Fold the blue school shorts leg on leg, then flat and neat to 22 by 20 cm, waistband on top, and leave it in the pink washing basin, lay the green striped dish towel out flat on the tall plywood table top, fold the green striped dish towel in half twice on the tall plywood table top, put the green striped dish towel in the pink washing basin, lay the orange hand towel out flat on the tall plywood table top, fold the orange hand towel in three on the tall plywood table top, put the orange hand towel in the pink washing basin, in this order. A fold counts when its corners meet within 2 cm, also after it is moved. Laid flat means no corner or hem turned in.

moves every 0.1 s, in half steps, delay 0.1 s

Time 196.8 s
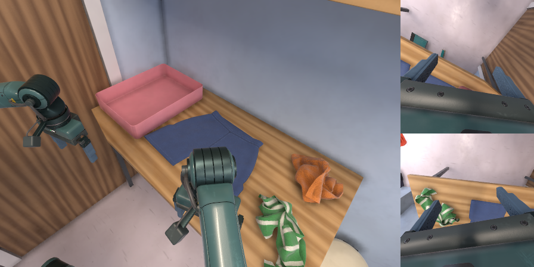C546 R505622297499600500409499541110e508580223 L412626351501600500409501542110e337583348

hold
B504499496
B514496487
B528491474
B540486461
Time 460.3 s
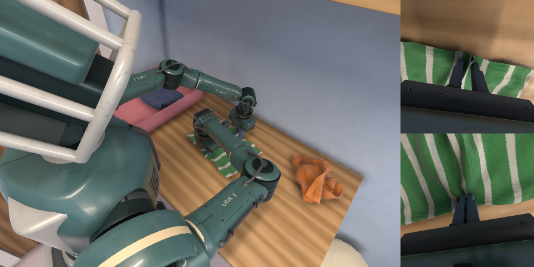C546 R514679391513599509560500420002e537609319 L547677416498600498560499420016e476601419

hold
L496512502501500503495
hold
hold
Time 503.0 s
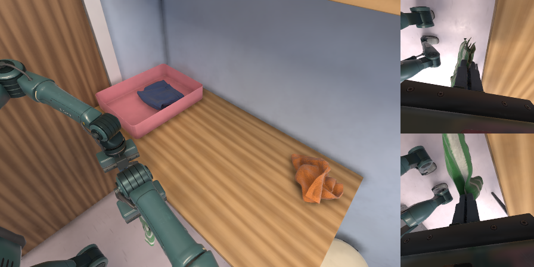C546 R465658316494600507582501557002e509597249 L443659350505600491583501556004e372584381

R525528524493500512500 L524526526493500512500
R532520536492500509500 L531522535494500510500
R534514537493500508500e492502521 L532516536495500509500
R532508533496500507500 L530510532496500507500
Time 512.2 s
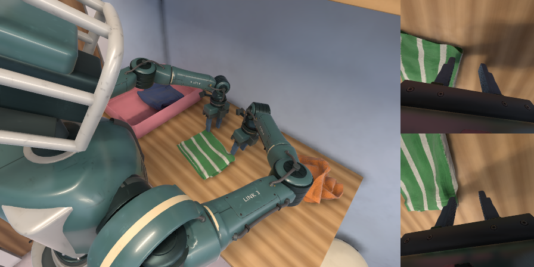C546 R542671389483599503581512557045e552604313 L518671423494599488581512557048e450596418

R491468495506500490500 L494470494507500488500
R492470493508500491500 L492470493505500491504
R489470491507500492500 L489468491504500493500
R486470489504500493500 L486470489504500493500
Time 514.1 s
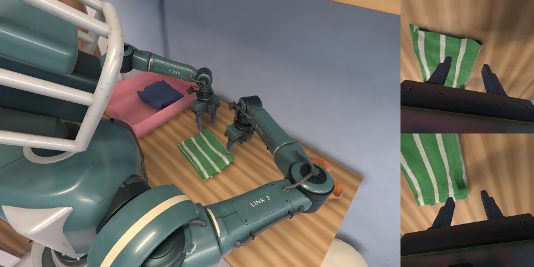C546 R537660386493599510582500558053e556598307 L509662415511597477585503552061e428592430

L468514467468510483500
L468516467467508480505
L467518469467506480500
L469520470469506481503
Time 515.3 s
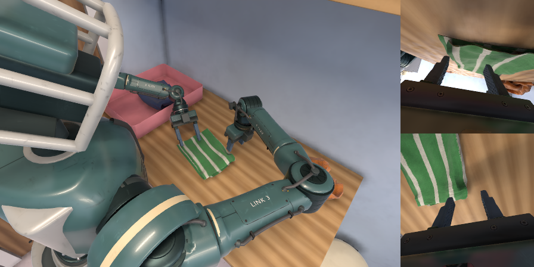C546 R537660386493599510582500558053e556598307 L494670401530566431592500540069e406612431

L499498497503504499503
L499496495507508500505
L498492492512514500500
L496490491516518500504
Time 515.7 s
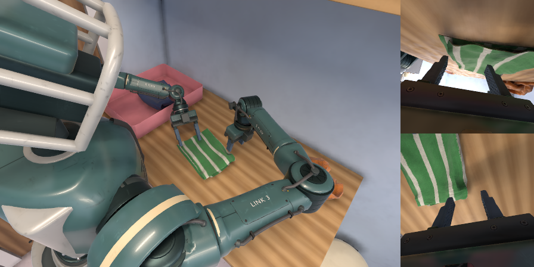C546 R537660386493599510582500558053e556598307 L494670400528568432593498537074e407610432

L494488487520522498500
L495488485524524496504
L494486483527526498500
L494488483527528498504e526466504
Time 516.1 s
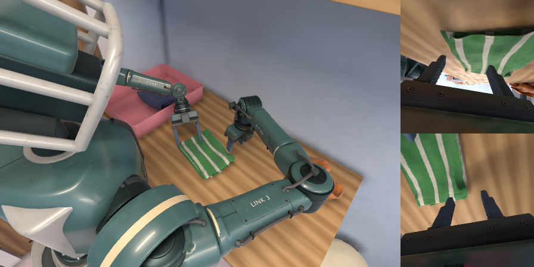C546 R537660386493599510582500558053e556598307 L493667397519578440598492520082e410605432

L496490484527530498500
L496494484527530498504
L497496482525530497500
L496498484523532497504
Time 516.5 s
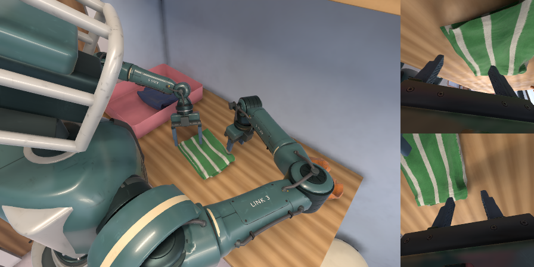C546 R537660386493599510582500558053e556598307 L492666394509588454599488497090e415599432

L496500484520534498500
L497502482516536496503
L499502483514538497500
L499504483515538498504
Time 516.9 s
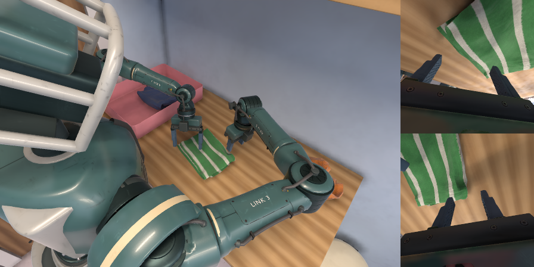C546 R537660386493599510582500558053e556598307 L491666390501594465595488470097e421597431

L499506483515538498500
L500508481515536498503
L500510481515536498500
L501510482514536497503
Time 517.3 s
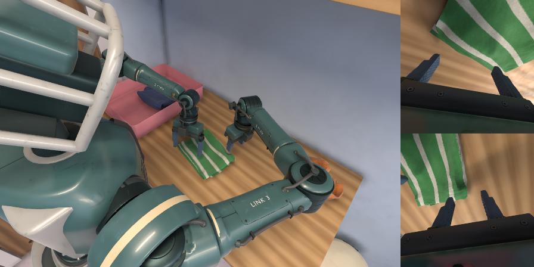C546 R537660386493599510582500558053e556598307 L491667386495597477583491445104e428596430

L500512484514536497500
L500514484514534497500
L501512487513530498500
L502510489510524499504
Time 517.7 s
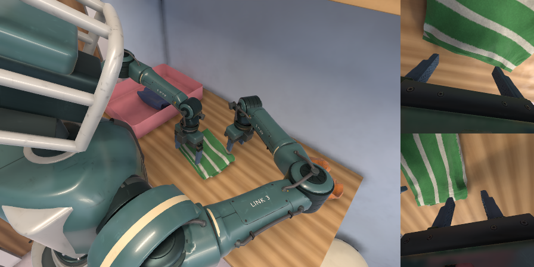C546 R537660386493599510582500558053e556598307 L491670382493599489566496425107e434595427

L501510491507518500500
L500508493505512499500
L500504496503506499500
hold
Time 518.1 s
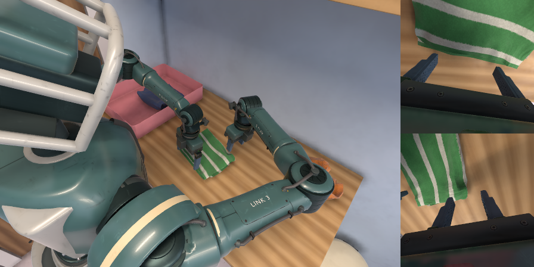C546 R537660386493599510582500558053e556598307 L491672381492600495556500417110e437595426

hold
hold
L500506500
L502512501
L502516501
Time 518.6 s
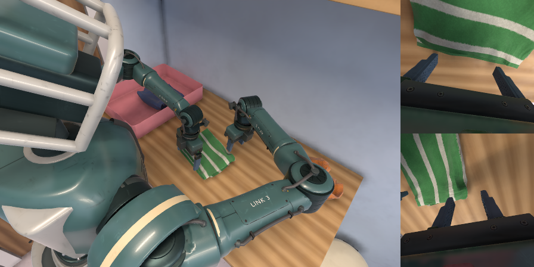C546 R537660386493599510582500558053e556598307 L491672381492600495556500417110e437596426

L502516501
L501516503501500498500
L502516504
L502510501
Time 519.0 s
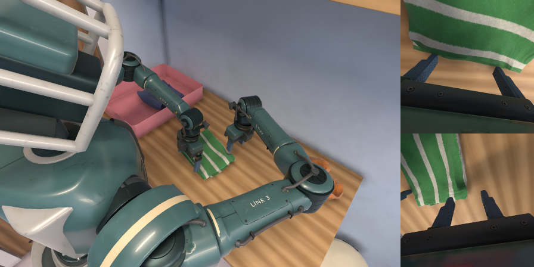C546 R537660386493599510582500558053e556598307 L492676381493600495556500417110e437598426

hold
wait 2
L500500500
L500502500
L500504500
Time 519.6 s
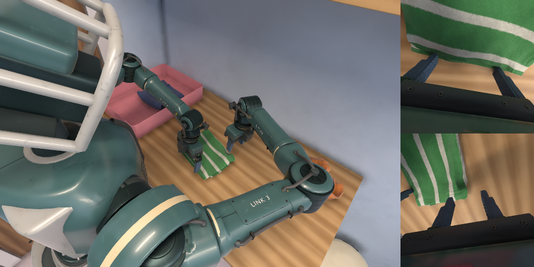C546 R537660386493599510582500558053e556598307 L492677381493600495556500417110e438598426

L500504500
L500504500
hold
L500504500500500500500
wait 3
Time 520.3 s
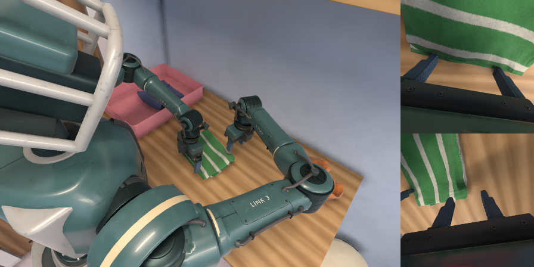C546 R537660386493599510582500558053e556598307 L492677381493600495556500417110e437598426

L502504501
L503504502
L505504503
L505504503
L505504503
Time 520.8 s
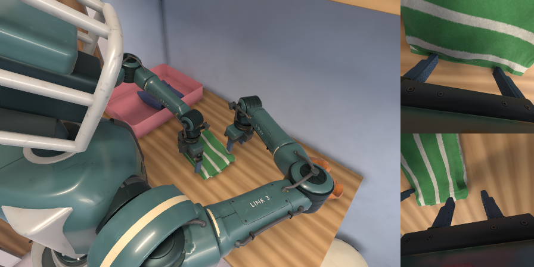C546 R537660386493599510582500558053e556598307 L493677382493600495556500417110e438598425

L505504503
L505504503
L505504503
L504506505
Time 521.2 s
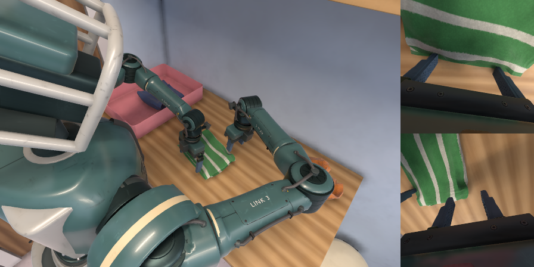C546 R537660386493599510582500558053e556598307 L494677382493600495556500417110e438599425

L504506505
hold
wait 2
L501504503
L503504502
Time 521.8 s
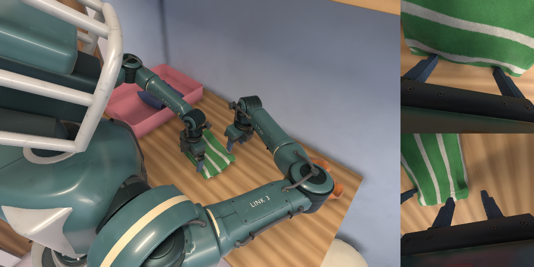C546 R537660386493599510582500558053e556598307 L494677382493600495556500417110e439599425

L505504503
L504504505
L504504505
L506504506
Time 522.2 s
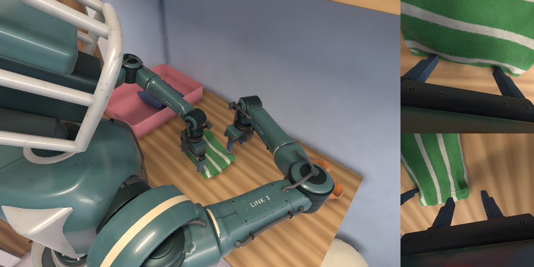C546 R537660386493599510582500558053e556598307 L495677383493600495556500417110e439599425

L506504506
L505504503
L503504502
hold
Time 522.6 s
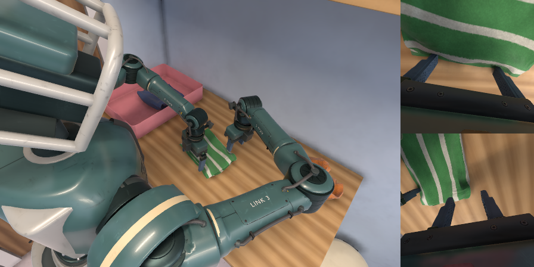C546 R537660386493599510582500558053e556598307 L496677383493600495556500417110e440599425

L501504503
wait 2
L502498501
L501494503
L501492503
L502492501
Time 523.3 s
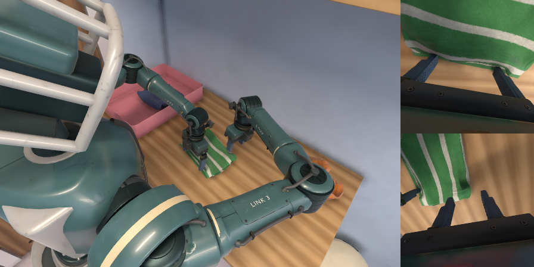C546 R537660386493599510582500558053e556598307 L496676384493600495556500417110e439598425

L503496502
L505498503
L505500503
L505500503
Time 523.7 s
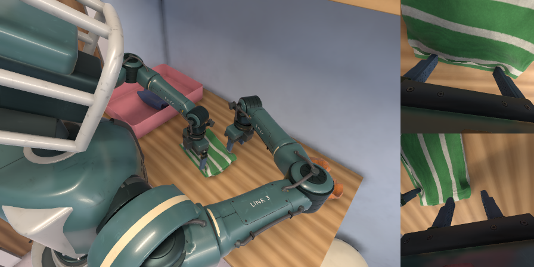C546 R537660386493599510582500558053e556598307 L497675384493600495556500417110e440598425

L505500503
L507500504
L507500504
L507500504
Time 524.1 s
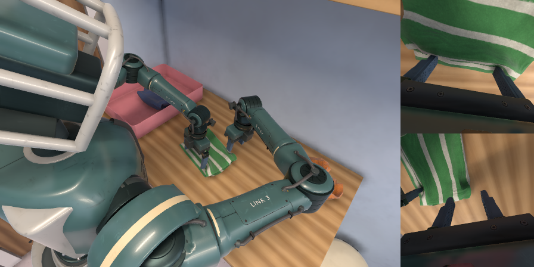C546 R537660386493599510582500558053e556598307 L499675385493600495556500417110e440598424

L505500503
hold
hold
hold
R498500496500500500497 L498500496
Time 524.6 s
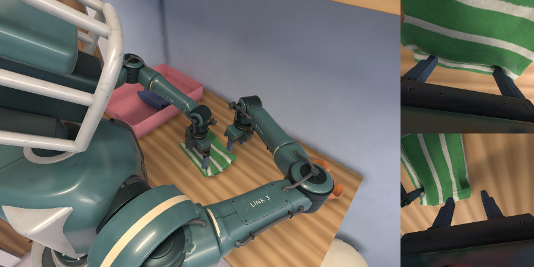C546 R537660386493599510582500558053e556598307 L499675385493600495556500417110e441598424

R495500492500502500493 L492500493
R491502488502502501500 L486500489
R489502484502502501496 L482500487
R485502479502502501500 L482500487
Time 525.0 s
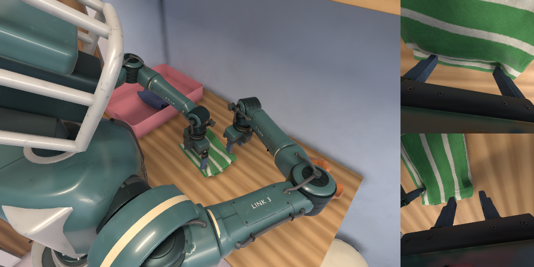C546 R536660384493599511582500557042e557598305 L497675383493600495556500417110e440598425

R481502477502502501494 L485498491500500500495
R478504475 L488498497
R473506472501500503491 L491496504501500498487
R468510467 L491492507
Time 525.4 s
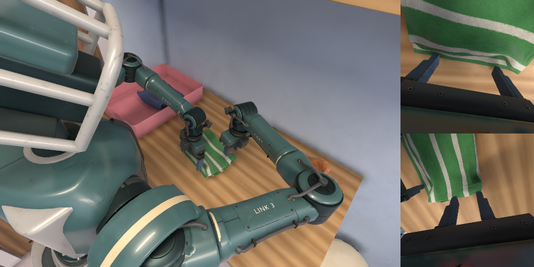C546 R531661379492599512583500556027e558598301 L494675383494600495556500417097e438598426

R464514462502500501491 L490486508502500497490
R461516460 L488484509502500497500
R458518461500500500493 L487484511502500497489
R462518466499500502500 L487488513502500497500
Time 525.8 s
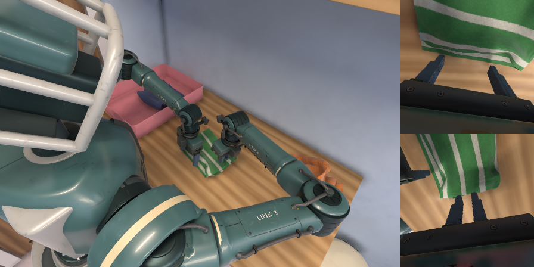C546 R523664370492599513583499556012e560600296 L492672384496600497556500417078e434595427

R467518469 L486494515501500498485
R470516473 L485498517
R469516477502500501496 L486500520502500501482
R472516481 L488500523
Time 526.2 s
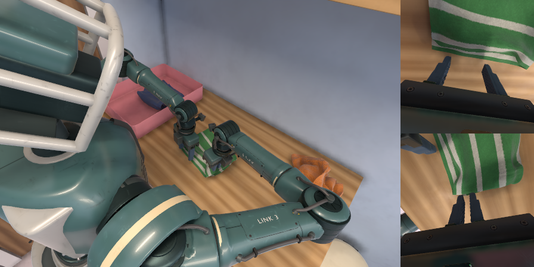C546 R516668365491599513583500556005e560603294 L489671388497600498556500417054e430595429

R474516482500500500495 L487502525500500500482
R474516485 L488502528
R477514488 L488504528500500500490
R482512491 L492504525
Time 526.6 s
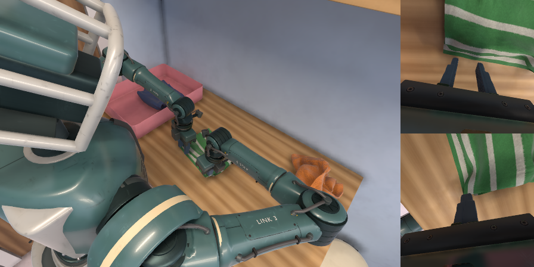C546 R510671361491599513583500556000e560605295 L486671394497600498556500417031e425594431

R489508496 L493502519
R494504499
L498500503
hold
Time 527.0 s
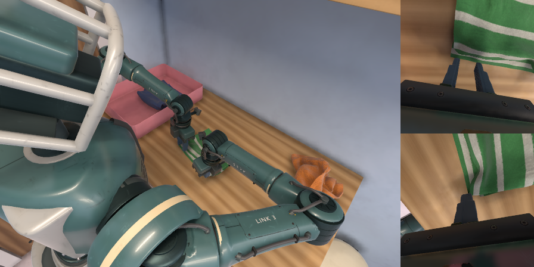C546 R509672361491599513583500556000e559606295 L485672396497600498556500417031e423594431

R500500500
L500502500
L500506500
L499512502
L500516504
L500516504
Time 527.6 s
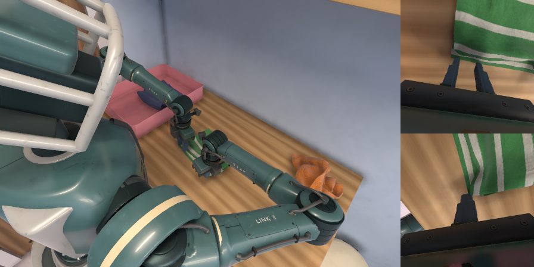C546 R509672361491599513583500556000e559606295 L485673397497600498556500417031e423596431

L498516503
L498514503
L498510503
hold
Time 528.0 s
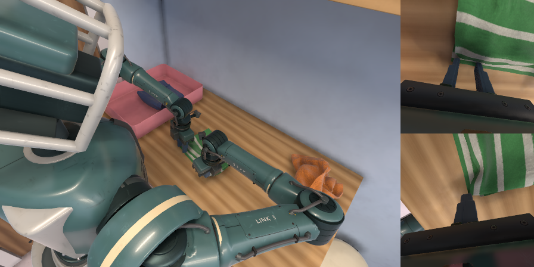C546 R509672361491599513583500556000e559606295 L485677398497600498556500417031e423597431

L500500500
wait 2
L500502500
L500504500
L500506500
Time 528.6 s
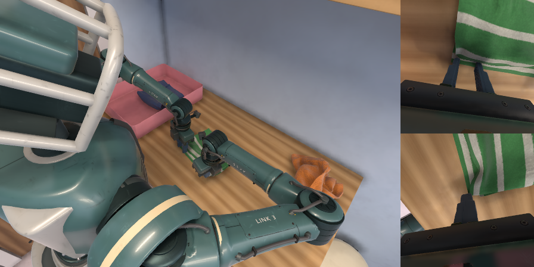C546 R509672361491599513583500556000e559606295 L485677398497600498556500417031e423597431

L500506500
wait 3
L500504500500500500491
L501504498
L503504495500500500490
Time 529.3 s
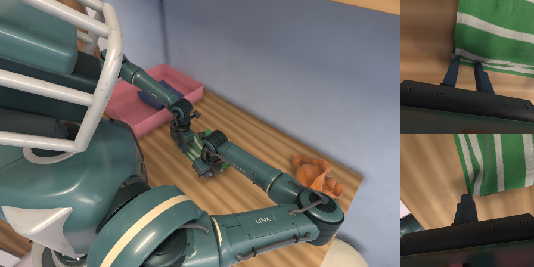C546 R509672361491599513583500556000e559606295 L485677398497600498556500417024e423597431

R500500500 L503504495
L503504495500500500492
L501504494
L501504494500500500497
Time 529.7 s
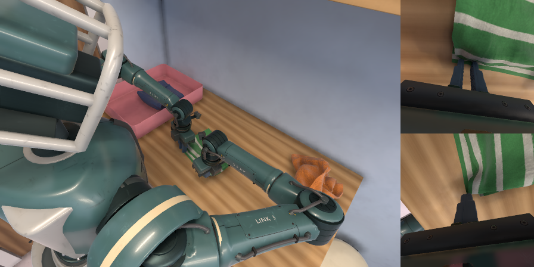C546 R509672361491599513583500556000e559606295 L486677397497600499556500417011e424597431

L504504493
L504504493499500502495
L504506493
L503506495
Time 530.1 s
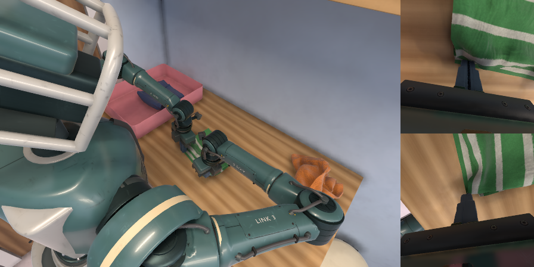C546 R509672361491599513583500556000e559606295 L487677395497600498556500417000e426598430

hold
L499504497
hold
hold
R503496502 L498502499499498497500
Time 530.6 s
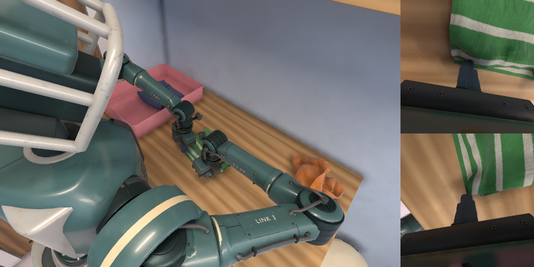C546 R509672361491599513583500556000e559606295 L487677395497600499556500417000e426598430

R509490505500500500510 L498498499499492497500
R515484509498500499508e503480502 L498490499500486496500
R521480512498500499507 L498484499503482495500
R524482514 L498484499504480493500
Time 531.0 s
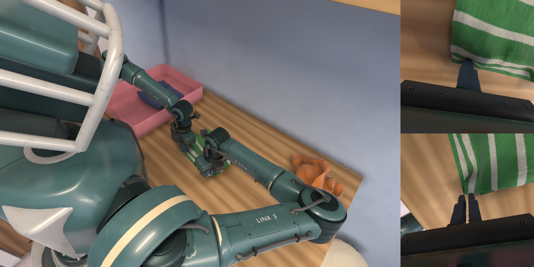C546 R512669363491599512583500556010e560603296 L486675395500600499564499423000e424597431

R524486514498500499504 L498488499501478494500
R523490516 L499492502500474496500
R519494519499500497503 L498496503499470497510
R519496519 L499498502499466497506
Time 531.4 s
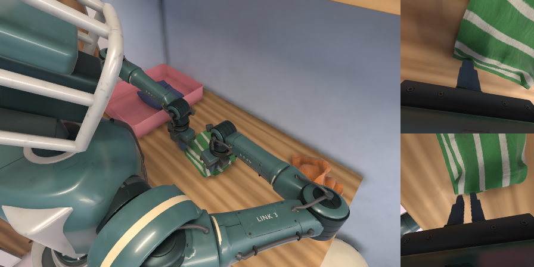C546 R516667366492599511583500556017e560601296 L486674395504600500577497436000e422597431

R520496517500500500504 L499498502499464497500
R522498518 L499500502499464497500
R522498518498500499504 L499500502500464500505
R519498519 L499500502500464500500
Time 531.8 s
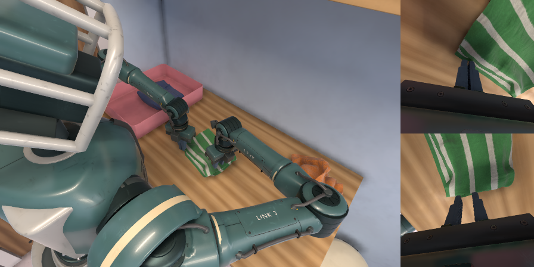C546 R521666370493599511583500556025e559601298 L486673395505600501591496459004e420598432

R519498519498500499504 L499498502498464499504e497498501
R521498520 L498498503499464497500
R521498520500500500504 L498498503499464497500
R521498520 L499500502499466497500
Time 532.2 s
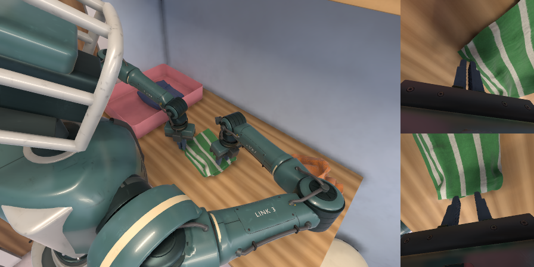C546 R525666374493599510583500556033e559600300 L485673396506600502599494484006e419598432

R521498520500500500504 L501500503498466499503
R521498520 L500500504498464499500
R521498520499500497504 L500500504498464499500
R521498520 L498500503499464497500
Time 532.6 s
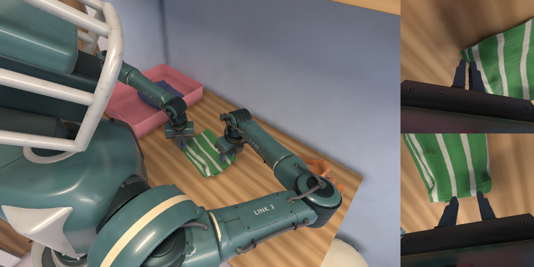C546 R530665378493599510583500556041e558600302 L485673397507600502599493510008e418599432

R521500520500500500504 L500500504499464497500e497498501
R520500521 L500500504499464497500
R520500521498500499503 L501498505498464499504
R523500521 L500500504498464499500
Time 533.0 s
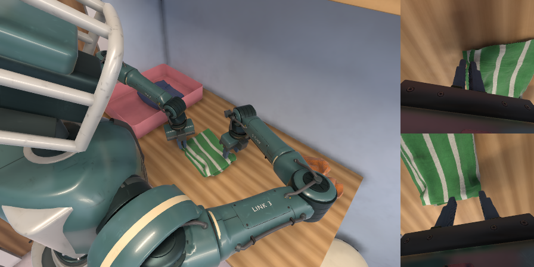C546 R534665382494599509583500556048e557600305 L485673398508600503593492536008e418600432

R521500520 L500500504500466500500
R516500516 L500500504500474500500
R512498512 L502500504499482497500
L501500503501490498500
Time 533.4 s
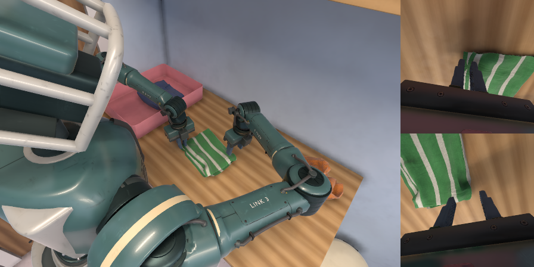C546 R538665385494599509583500556048e556600308 L485673399508600504584491554012e417601432

R501500503500500500503 L500500500500496500500
hold
hold
hold
hold
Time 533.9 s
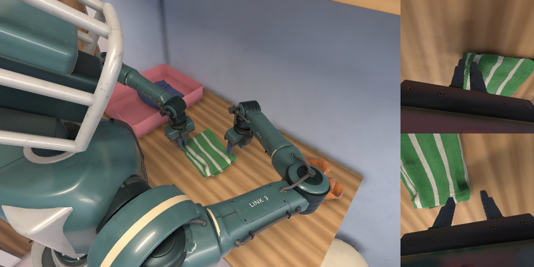C546 R538665386494599509583500556051e555600308 L485673399508600504583491556012e417601432

L499506502
L498512503499500502503
L497514505
L497512505499500502503
L496512507
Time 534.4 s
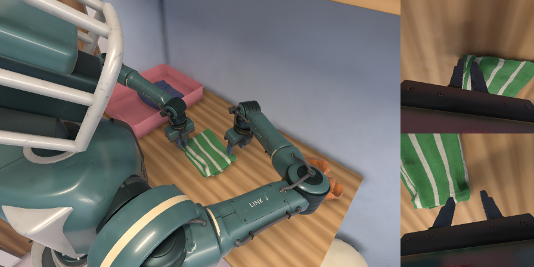C546 R538665386494599509583500556051e555600308 L485675400507600504583492556017e417602432

L497512505
L498508503
hold
hold
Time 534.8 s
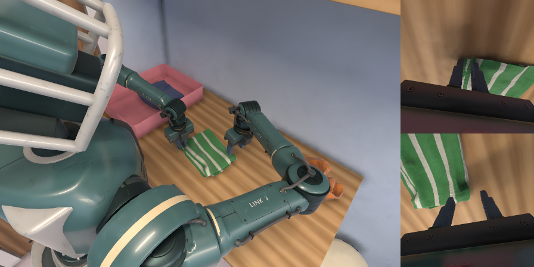C546 R538665386494599509583500556051e556600308 L484677400506600504583493556017e416603432

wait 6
L500502500
L500504500
hold
hold
hold
hold
hold
L498504499501500503494
L497504498
L495504497499500502497
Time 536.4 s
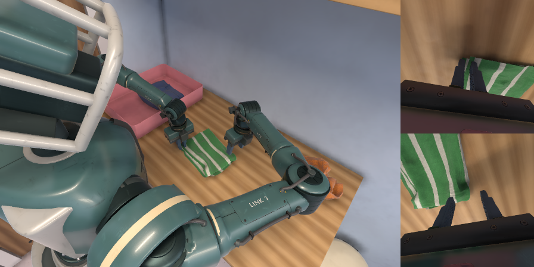C546 R538665386494599509583500556051e555600308 L484677400506600504583493556011e417603432

L495504497
L495504497500500500497
L493504496
L493506496499500502507
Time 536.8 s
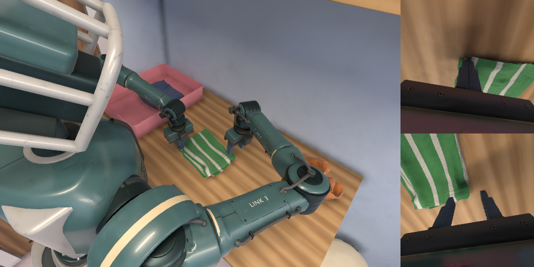C546 R538665386494599509583500556051e555600308 L484677400506600505583492556000e416603432

hold
L498504499
R502500501
hold
hold
R500500500
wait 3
